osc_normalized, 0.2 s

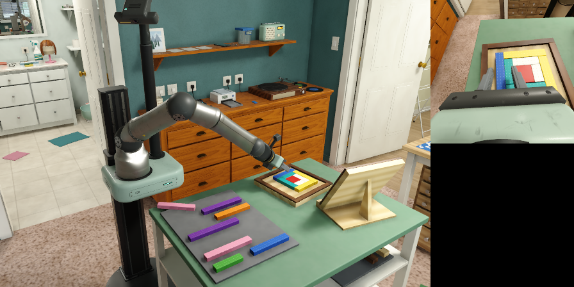R 372 569 76, -8 76 -64, 99 10 1, 40. Base. Camera 1395 -387 783, -79 47 -40, 52 86 -2

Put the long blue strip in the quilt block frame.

[0.145, -0.198, 0.081, 0.000, -0.001, -0.015, 0.22, 0.000, 0.000, 0.000]
